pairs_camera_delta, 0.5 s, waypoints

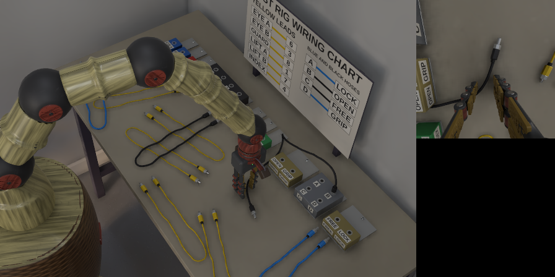R 116 148 1776, 0 63 78, -84 43 -35, 33. Base. Camera 1502, 1 -63 -78

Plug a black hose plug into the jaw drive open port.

position x=+1 y=-22 z=-28 rotation rx=+0.0 ry=-0.1 rz=+0.0 | base forward=+0 left=+0 turn_left=+0.0
